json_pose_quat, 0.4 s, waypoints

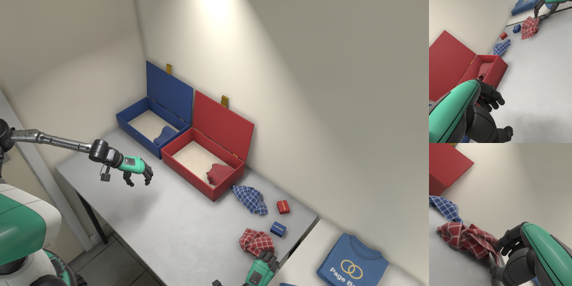R 636 -376 28, 76 11 -64, 64 8 77, 23, tips 15 28 124, 21 66 126, 4 66 125, -13 67 121, -27 69 109. L 503 144 165, 0 1 -100, -81 59 0, 41, tips 15 -19 124, 21 -75 126, 4 -75 126, -12 -75 121, -28 -77 109. Base. Camera 135 -602 1205, 50 47 -73, 67 -74 -1
{"right": {"position": [0.636, -0.376, 0.028], "rotation": [0.277, 0.598, 0.680, 0.321], "gripper": 0.023, "thumb": [0.015, 0.028, 0.124], "index": [0.021, 0.066, 0.126], "middle": [0.004, 0.066, 0.125], "ring": [-0.013, 0.067, 0.121], "little": [-0.027, 0.069, 0.109]}, "left": {"position": [0.503, 0.144, 0.165], "rotation": [0.004, -0.452, 0.892, 0.004], "gripper": 0.041, "thumb": [0.015, -0.019, 0.124], "index": [0.021, -0.075, 0.126], "middle": [0.004, -0.075, 0.126], "ring": [-0.012, -0.075, 0.121], "little": [-0.028, -0.077, 0.109]}, "base": [0.000, 0.000, 0.000]}

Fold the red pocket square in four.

{"right": {"position": [0.646, -0.375, 0.028], "rotation": [0.275, 0.600, 0.682, 0.315], "thumb": [0.015, 0.027, 0.124], "index": [0.021, 0.066, 0.125], "middle": [0.004, 0.065, 0.125]}, "left": {"rotation": [0.006, -0.456, 0.890, 0.004], "gripper": 0.040, "thumb": [0.015, -0.020, 0.124], "little": [-0.028, -0.077, 0.110]}}
